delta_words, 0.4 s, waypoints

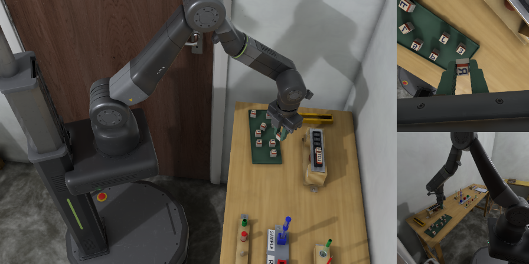R 267 1148 897, 0 100 0, 62 0 -78, 19. Base. Camera 1274, 0 78 62, 100 1 0

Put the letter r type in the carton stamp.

R right 83 up 11 near 18 ccw 29 close 19 B500500500
